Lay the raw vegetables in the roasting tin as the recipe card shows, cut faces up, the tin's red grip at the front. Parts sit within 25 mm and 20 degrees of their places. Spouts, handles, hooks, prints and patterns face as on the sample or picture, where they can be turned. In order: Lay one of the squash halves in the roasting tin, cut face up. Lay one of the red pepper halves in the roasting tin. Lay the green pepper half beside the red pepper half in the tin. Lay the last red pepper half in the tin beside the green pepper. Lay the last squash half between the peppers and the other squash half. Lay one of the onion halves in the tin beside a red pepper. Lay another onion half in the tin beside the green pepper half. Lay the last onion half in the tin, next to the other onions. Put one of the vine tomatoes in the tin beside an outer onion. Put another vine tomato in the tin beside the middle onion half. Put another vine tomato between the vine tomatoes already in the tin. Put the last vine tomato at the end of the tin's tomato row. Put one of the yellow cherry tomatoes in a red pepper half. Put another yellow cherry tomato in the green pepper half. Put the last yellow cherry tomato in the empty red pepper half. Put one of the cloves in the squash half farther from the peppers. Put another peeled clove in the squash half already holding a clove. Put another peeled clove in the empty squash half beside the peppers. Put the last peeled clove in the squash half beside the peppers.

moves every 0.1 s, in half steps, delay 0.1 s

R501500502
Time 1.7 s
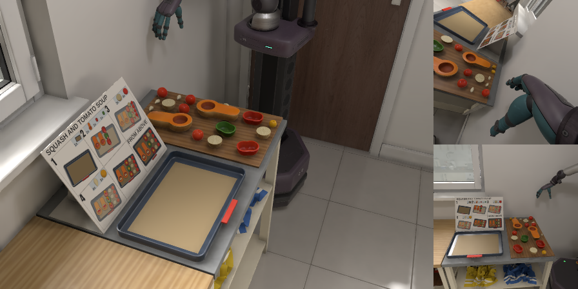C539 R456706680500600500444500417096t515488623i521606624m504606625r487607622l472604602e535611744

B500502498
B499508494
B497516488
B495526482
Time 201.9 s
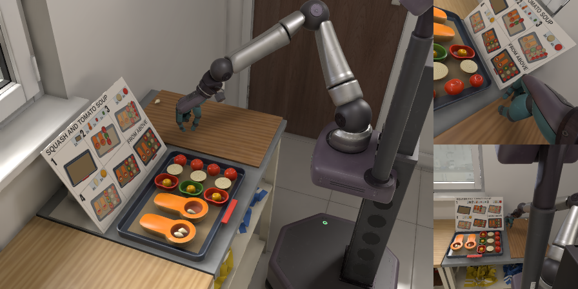C539 R473747586498600499401498486007t515531625i516563626m506544574r490540566l479539559e579661619

R447500646502552499500e479508497
R443500644502552499500e467516498
R437500640502552499500e455522496
R433498636502552499500e446530495
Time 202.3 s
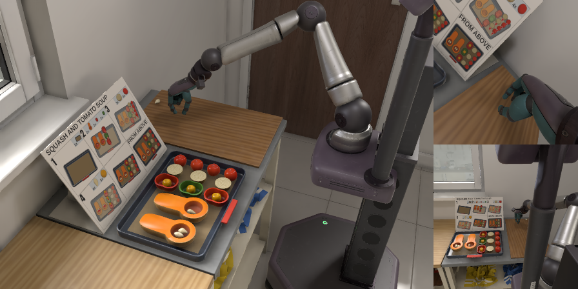C539 R463747611499600499401499517007t515531625i516563626m506544574r490540566l479539559e574664619

R428498635500552500500e437542495
R425498632500552500500e428554495
R423500623500548500500e421564493
R429504608502544499500e419570490
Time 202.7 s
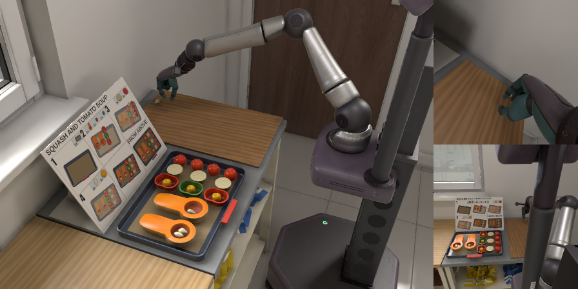C539 R451747634500600499411500546007t515531625i516563626m506544574r490540566l479539559e562672619

R442508584502534499500
R459512557503526500500
R479508531
hold
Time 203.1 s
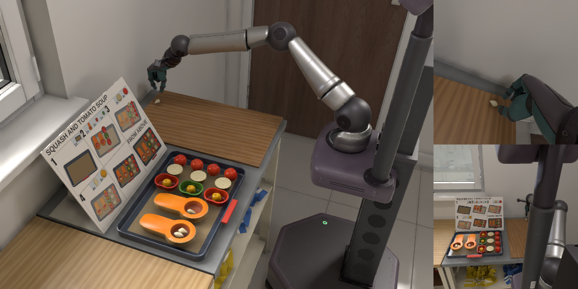C539 R443749646500600499420501560007t515531625i516563626m506544574r490540566l479539559e554680617

hold
R502500499500500500500
hold
hold
R502510499500498500500t500495500i500505500
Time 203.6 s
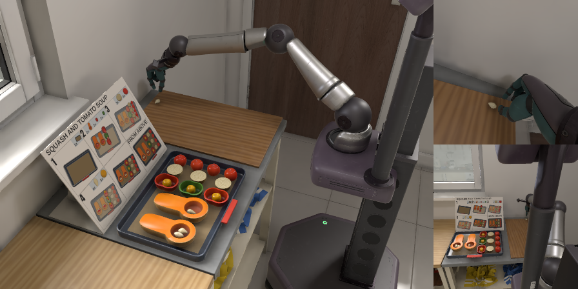C539 R442749647500600500421500561007t515531625i516563626m506544574r490540566l479539559e552682617

R502522499500494500500
R502540499
R502550499500494500500i499502500
R502550499
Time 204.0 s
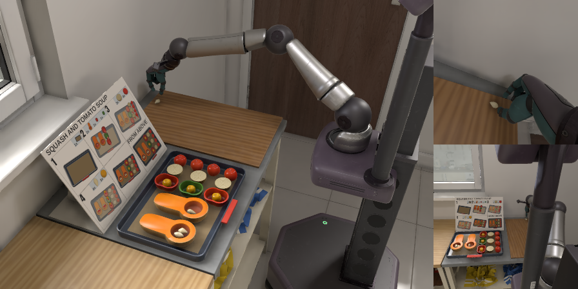C539 R442753647500600500419500559014t515526625i516567626m506544574r490540566l479539559e552683617

R502544499
R502532499
R502526499
R502516499
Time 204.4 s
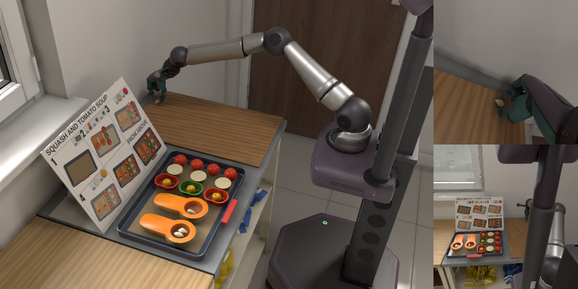C539 R442761647500600500419500558015t515526625i515567626m506544574r490540566l479539559e551686618

hold
hold
hold
Rt500507500i500495500
hold
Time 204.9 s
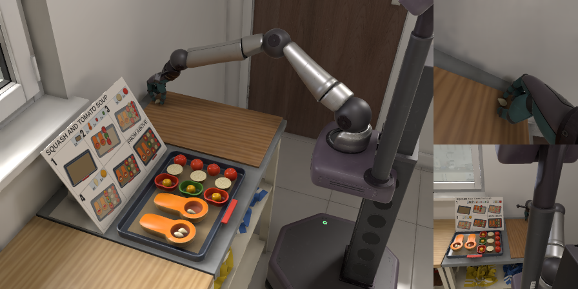C539 R442763646500600500419500558015t515526625i515567626m506544574r490540566l479539559e550687618

Ri501494500
Rt500506500i501494500
Rt500505500i501494500
Rt500503500i500496500
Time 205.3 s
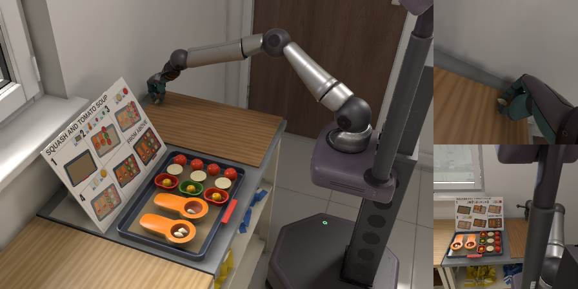C539 R442763646500600500419500558004t515534625i516561626m506544574r490540566l479539559e550687618

Rt500503499i500496499m500500499l500500499
Rt500503498m500500498r500501498l500500498
R502496499m500500497
R502482499i500498499r500501498
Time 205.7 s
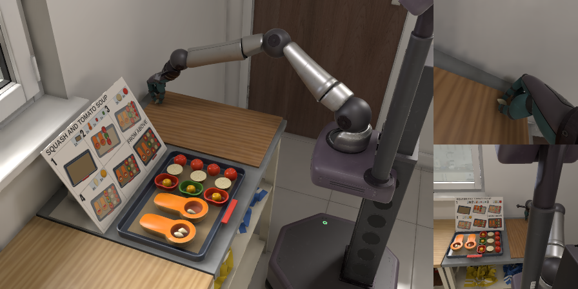C539 R442763646500600500419500558003t515534625i515560626m506544573r490540565l478539558e550687618

R506462495500498500500
R519438476500488500500e530466509
R539426452500476500500
R560432419499464498500
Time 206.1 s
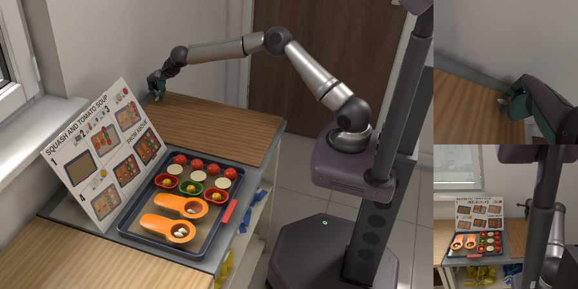C539 R443757644500600500417501555003t515534624i515560626m507544571r490541563l478539557e555681619

R575452393497456497500
R580476374497452497500
R579490367499450496500e569452508
R578498362499448496500
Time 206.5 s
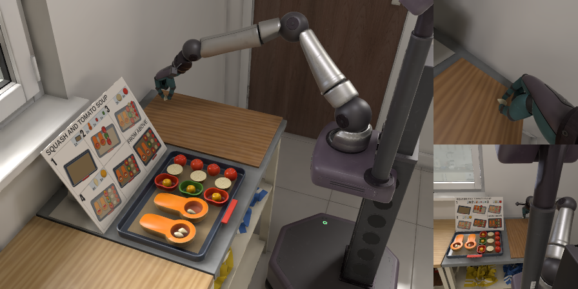C539 R455749626502600500405502532003t515534624i515560626m507544571r490541563l478539557e568669620

R574500361499448496500
R570500359498448494500
R565500355498448494500
R558500353499448496500e512498505
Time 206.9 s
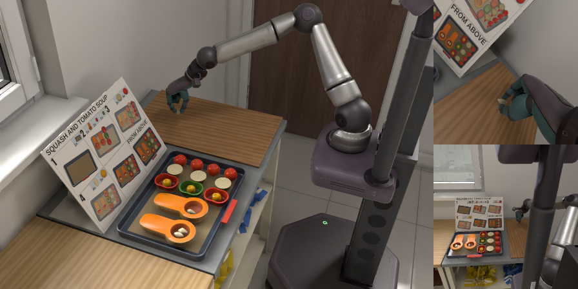C539 R466749606504600501400504506003t515534624i515560626m507544571r490541563l478539557e574665620

R554498352499448496500
R548498351499448496500
R544500349499446496500
R537500347500446497500e460518492
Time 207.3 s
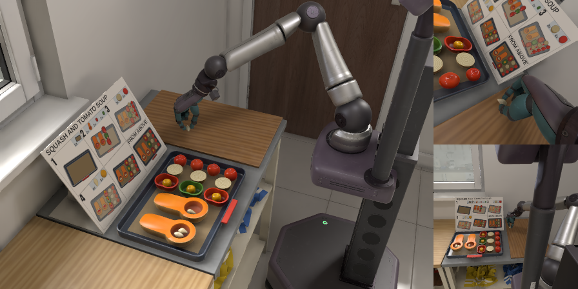C539 R476749580506600502403507475003t515534624i515560626m507544571r490541563l478539557e575664620

R533500345502448496500e447522487
R527498345502448496500
R524498345502450496500
R517498345502450496500
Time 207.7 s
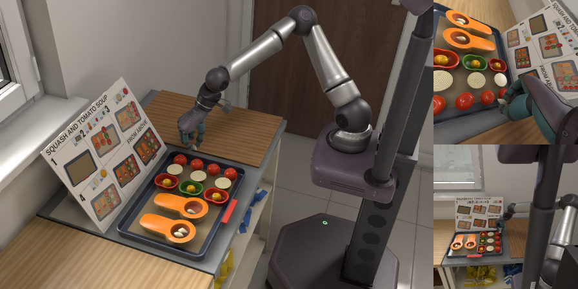C539 R481749554507600505416509447003t515534624i515560626m507544571r490541563l478539557e567667617

R514498345500450497500e414538449
R509498345500450497500e406546440
R504500346502450499500t500502500i500496499m500500499r500500499l501500499e406552430
R500502352503452497500
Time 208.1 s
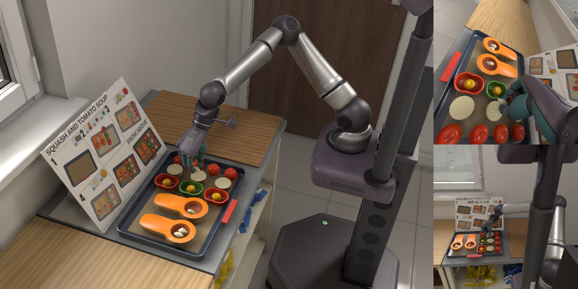C539 R483749527507599509436511424003t515534624i515560626m507544571r490541563l478539557e553672609

R495506366503456500500
R497512399502466499500
R498514432500476500500
R500512466
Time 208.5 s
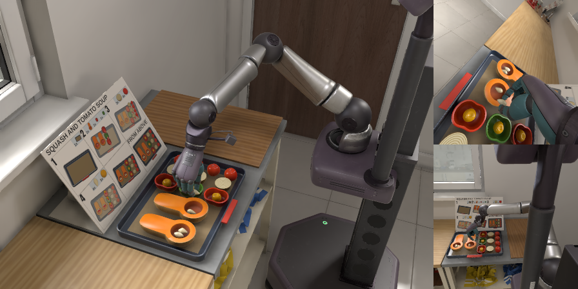C539 R482750504506599513459514410004t515533625i516559626m507544570r490541563l479539557e539680595

hold
R500500497
hold
hold
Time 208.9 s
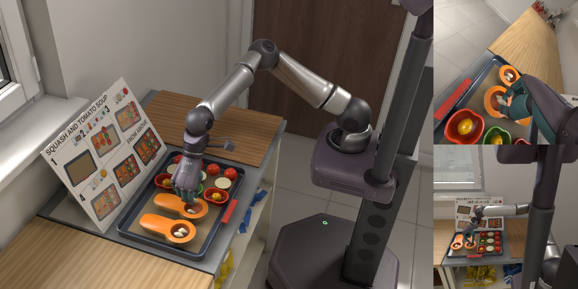C539 R482752499505599513463514408004t515533625i516559626m507544570r490541563l479539557e536683591

R501508502
R503518503
R503524503
R504524502
hold
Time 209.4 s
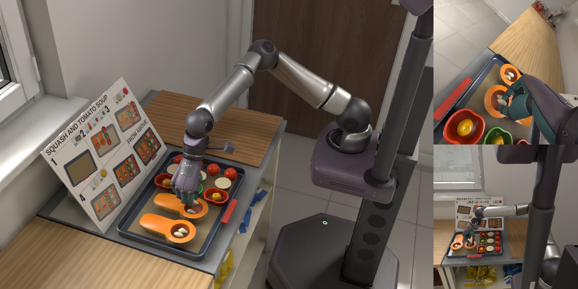C539 R482754499505599513463514408004t515533625i516559626m507544570r490541563l479539557e536684592

R503506500
Re496508501
hold
hold
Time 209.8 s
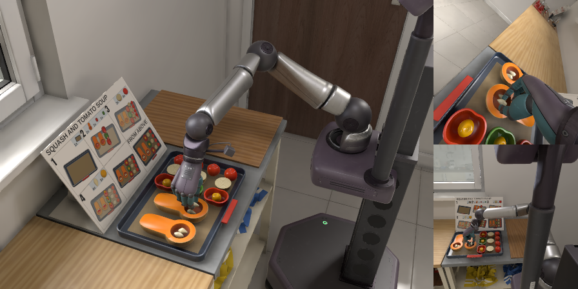C539 R482756499505599513463514408004t515533625i516559626m507544570r490541563l479539557e535685592

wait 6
Rt500502500i500499500
Rt500499500i500499500
Rt500498500i500502500
Rt500496500i500503500
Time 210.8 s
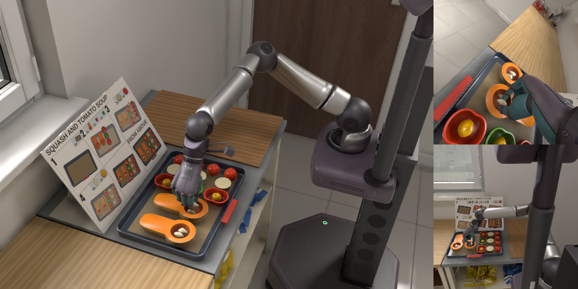C539 R482756499505599513463514408005t515532625i516560626m507544570r490541563l479539557e535685592

hold
Rt500499500m500500501r500500501l500500501
Rm500500502r500500502
hold
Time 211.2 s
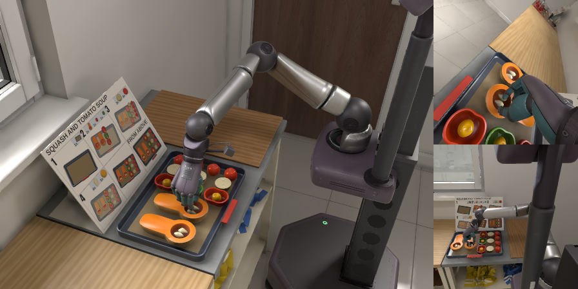C539 R482756499505599513463514408009t515529625i516562626m507544571r490541563l479539557e535685592

R503492503l500500501
R503484503
R503470503
R503456500m500500501r500500501l500500501
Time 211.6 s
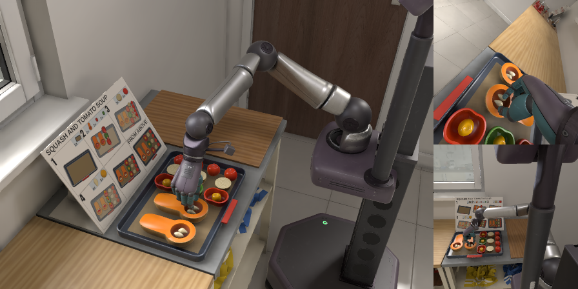C539 R482755499505599513463514408009t515530625i516563626m507544572r490541564l479539558e535685592

R503452500t500501500
R503456500m500500502
R503470500
Rr500499501l500500501
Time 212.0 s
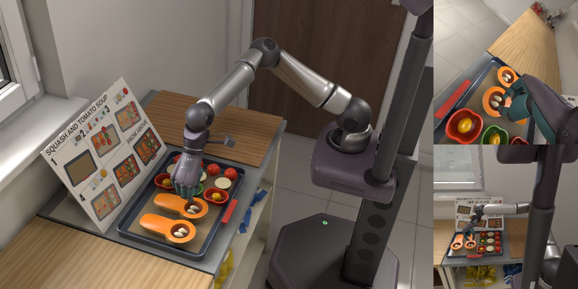C539 R482747499505599513463514408008t515531625i516563626m507544574r490541565l479539559e537681592

hold
hold
R501482502500502500500t500496499i499504499
R504464502498508501500t500484499i499516499
R513436497497516503500t500482500i499519500e524464504
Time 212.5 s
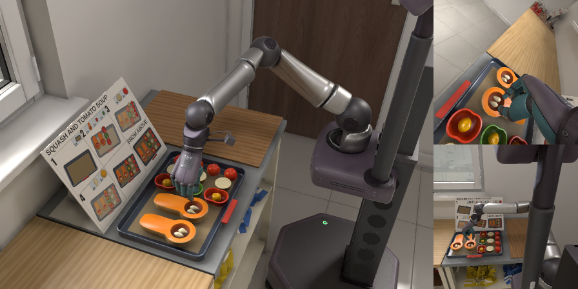C539 R482746499505599513463514408008t515530625i515563626m507544574r490540566l478539560e537681591

R529416491494526505500i500515500e539444504
R559410477492534506500
R587418464491538505500
R612442454491542505500
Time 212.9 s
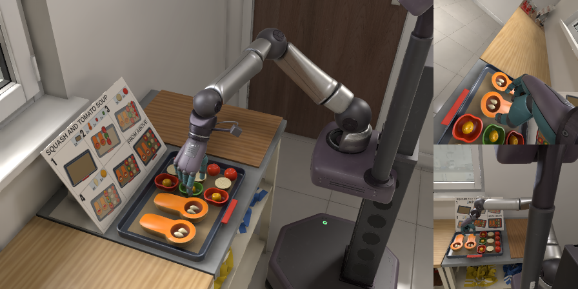C539 R488732497504600508448509415035t515513625i515582625m507544574r490540566l478539560e547667592

R624468449492542506500e603392461
R621488452492540506500
R612496456492534506500
R586500465494528505500
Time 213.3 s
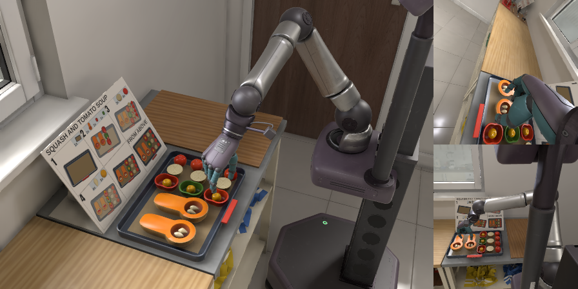C539 R508727488502600503429503429036t515512625i515582625m507544574r490540566l478539560e565649584

R563500476495520504500
R534498488
R515498496
hold
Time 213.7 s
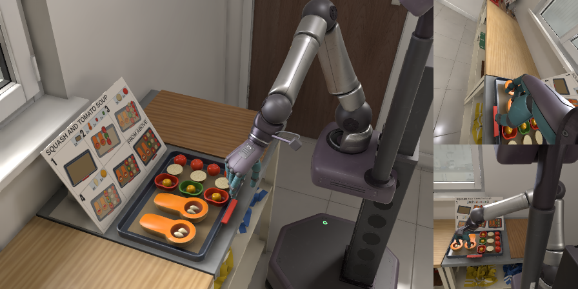C539 R517727484499600500422500438036t515512625i515582625m507544574r490540566l478539560e573644578

hold
hold
hold
hold
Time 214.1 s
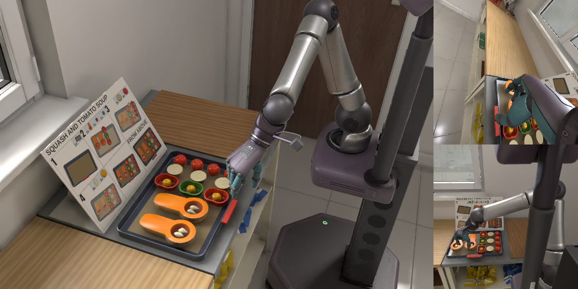C539 R518727483500600500422500438036t515512625i515582625m507544574r490540566l478539560e573644578

hold
hold
hold
hold
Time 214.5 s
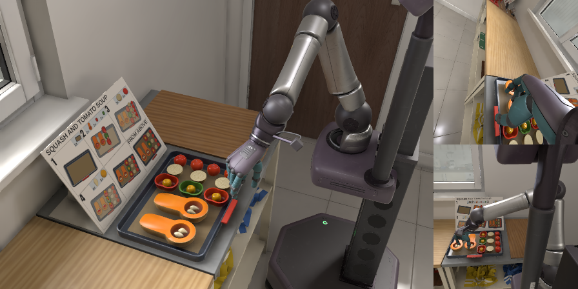C539 R518727484500600500422500438036t515512625i515582625m507544574r490540566l478539560e573644578

hold
hold
hold
hold
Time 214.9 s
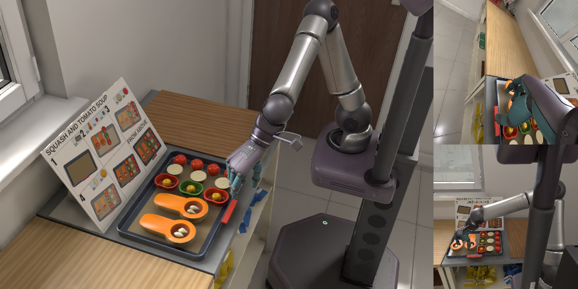C539 R518727484500600500422500438036t515512625i515582625m507544574r490540566l478539560e573644578

done
